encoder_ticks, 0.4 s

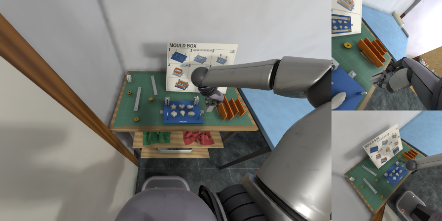R joints 139 32 34 107 -80 -88 142, 466 -226 921, 1 -1 -100, 0 -100 1, 10, tips 13 24 104, 12 56 105, 6 37 53, -8 35 48. Torso joints 687. Base. Head 0 54. Camera 123 -2 1349, 58 0 -81, 0 -100 0
3627,2414,2433,3270,1141,1043,3666,10,13,24,104,12,56,105,6,37,53,-8,35,48,687,0,0,2048,2047,2667

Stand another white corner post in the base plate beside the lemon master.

3608,2372,2463,3282,1167,1043,3713,0,14,39,100,15,40,100,6,37,53,-8,35,47,686,0,0,2048,2048,2667
